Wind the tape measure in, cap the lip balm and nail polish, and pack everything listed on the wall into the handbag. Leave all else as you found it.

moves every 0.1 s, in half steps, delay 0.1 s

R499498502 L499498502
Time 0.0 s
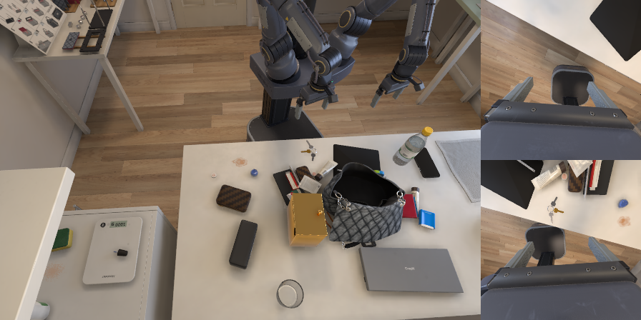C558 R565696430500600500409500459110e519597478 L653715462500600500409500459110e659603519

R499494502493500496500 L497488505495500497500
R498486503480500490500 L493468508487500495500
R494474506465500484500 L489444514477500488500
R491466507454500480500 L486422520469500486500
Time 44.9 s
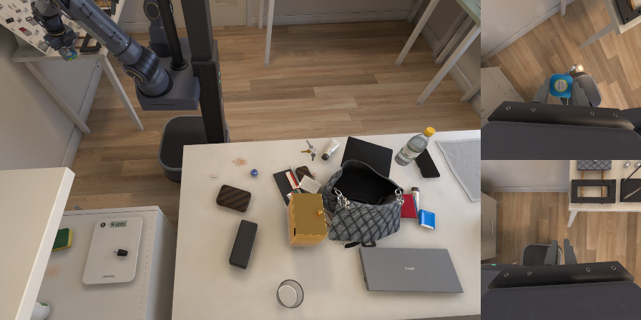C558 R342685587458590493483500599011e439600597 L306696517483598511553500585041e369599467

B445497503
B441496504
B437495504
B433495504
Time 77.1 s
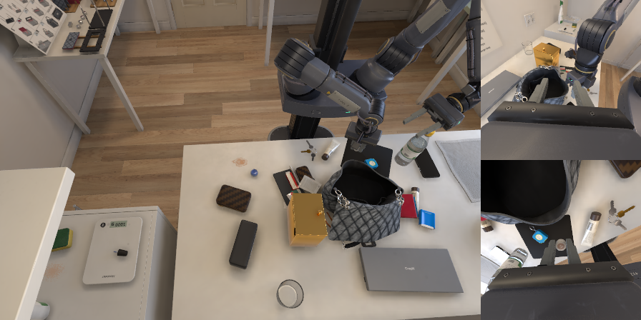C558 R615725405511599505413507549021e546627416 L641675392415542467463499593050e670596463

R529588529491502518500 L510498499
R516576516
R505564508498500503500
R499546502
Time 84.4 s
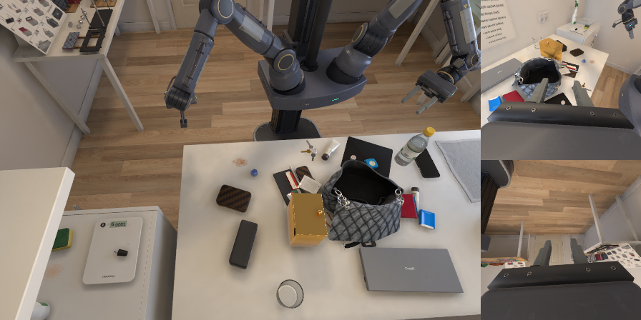C558 R435700448479572566405500470038e477617469 L644675423426542446441499581050e651596498

B460452573
B458450576
B456447580
B455445582
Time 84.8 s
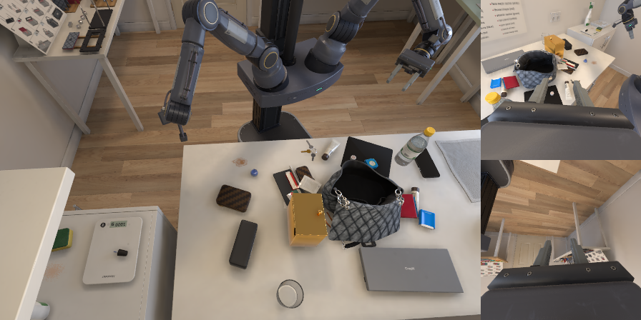C558 R429700428465572560414500450038e465617457 L639675450440542432425499566050e629596525

B453443586
B453443585
B452441588
B452441588
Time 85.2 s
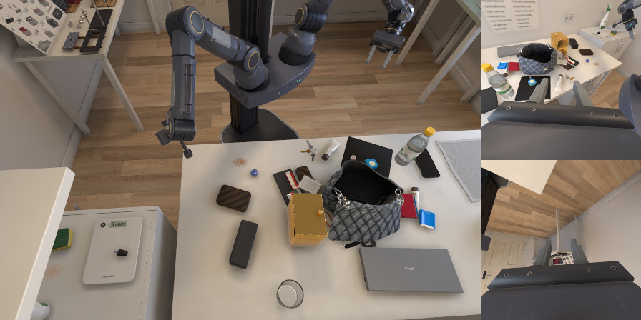C558 R428700405451572549429500430038e455617442 L625675478459542419411499545050e597596548

B453442586
B454444583
B456447580
B458449577
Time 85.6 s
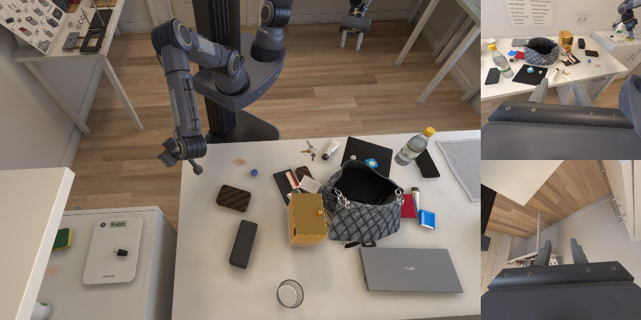C558 R431701382441572536448500415038e449617425 L605674501480542411402500522050e561596563

B459450575
B461455569
B463458565
B466461560
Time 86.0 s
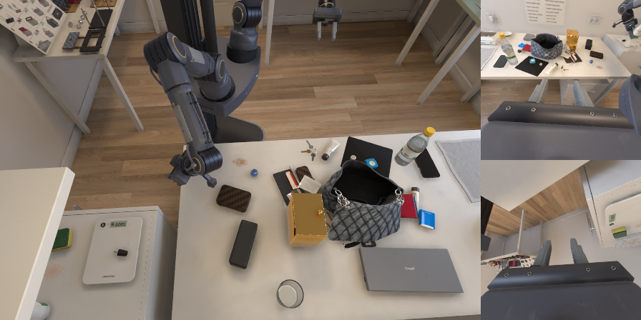C558 R439701364434572523467500406038e447617410 L584675517499542409400499501050e528596568

B471465552
B474470546
B477474541
B481479533
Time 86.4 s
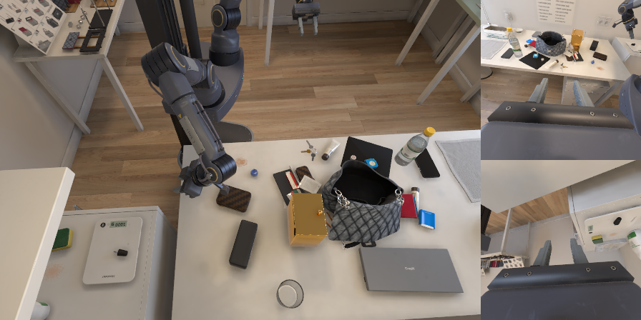C558 R446701353432572514481500402038e448617400 L568675525512542410401500487050e506596568

B486484524
B490489517
B495495509
hold
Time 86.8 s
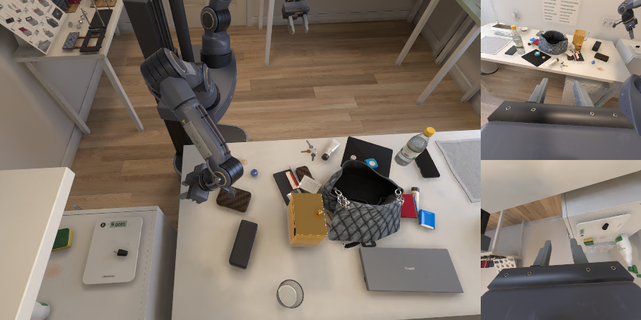C558 R450701349431572510486500401038e449617396 L562675527517542411402500481050e497596566

hold
hold
hold
hold
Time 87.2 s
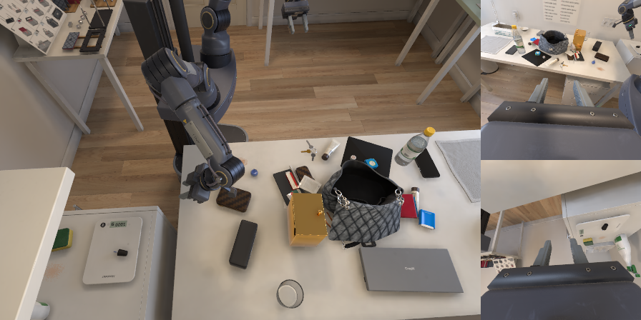C558 R450701349431572510486500401038e449617396 L563675527517542411402499481050e497596566

hold
R479504488
R459512471
R435522449
R421528437500498500500
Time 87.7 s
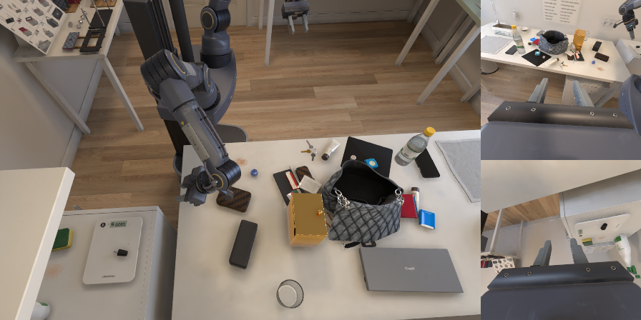C558 R444702345431572510486500401038e447619394 L563675527517542411402499481050e497596567

R413530432
R408532429
R410530428e470550468
R410530428498498499500e468558467
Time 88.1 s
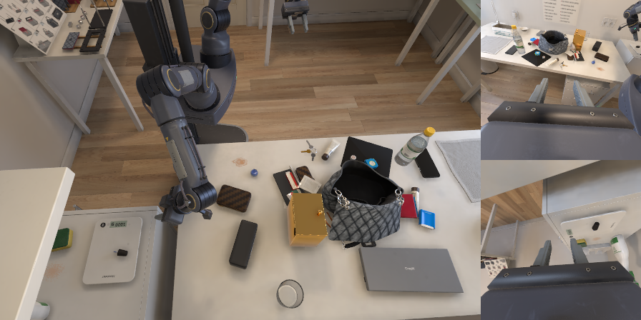C558 R426709331431572510486501401038e442629387 L562675527517542411402499481050e497596566

R410530428
R408532429
R413530432499498502500
R420528436
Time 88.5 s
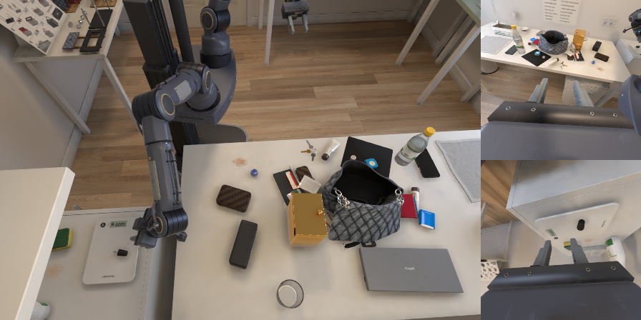C558 R407716316432572510487501401038e437644380 L562675527517542411402499481050e497597567

R439520450
R458512465498498499500
R478506482
R491500495
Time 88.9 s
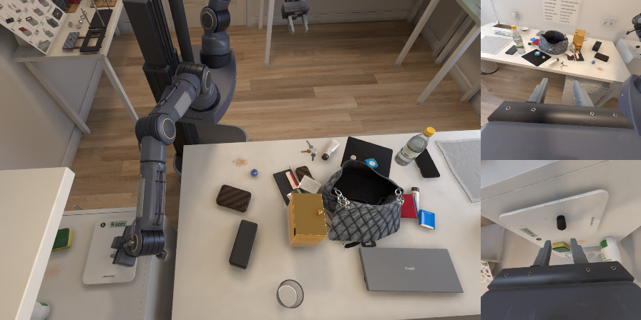C558 R395720306431572509488501401038e436656376 L562675527517542411402499481050e497597567

hold
hold
hold
R501516503499500502500
R501532505
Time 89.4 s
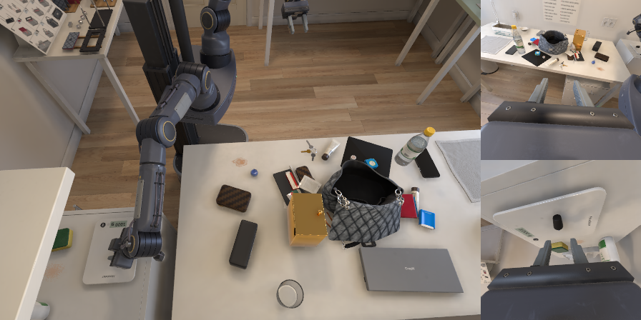C558 R395721306431572508488500401038e436657376 L562675527517542411402499481050e497597567

R503540507
R501534505
R501532503500498500500
R501526503500498500462
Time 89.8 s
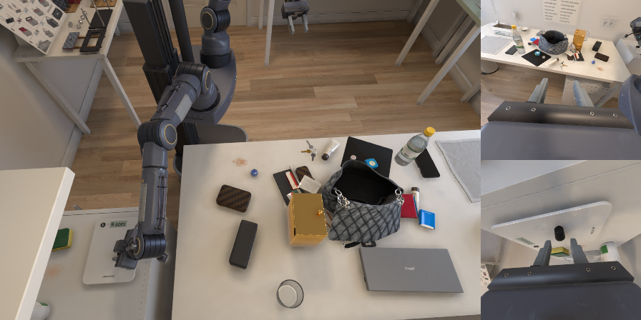C558 R395729307431572508488500401038e436660375 L562675527517542411402499481050e497597567

R499514502
R499504502
hold
hold
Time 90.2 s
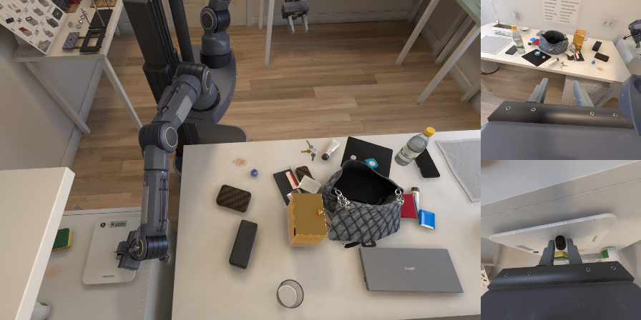C558 R396732306431572508489500401022e436662375 L562675527517542411402499481050e497597567

hold
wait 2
R499470502
R506444506499500497500
R531434526498498487500e481416524
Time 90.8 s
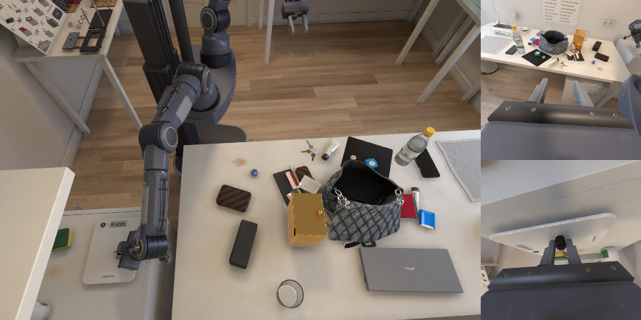C558 R396728306431572508489500401021e436657376 L562675527517542411402499481050e497597567

R564448550498494476500
R590464568500492465500
R604486576500492461500
R612496578500492458500
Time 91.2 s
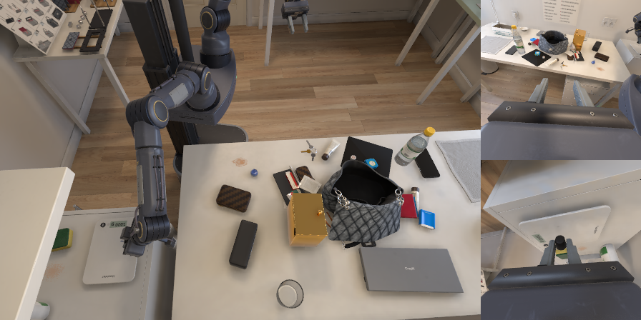C558 R410719316444583504493500400021e432635386 L562675527517542411402499481050e497597566

R615496580499492455500
R612496581501492456500e484436554
R611498580502492457500e486448550
R612498581502490457500e491454546
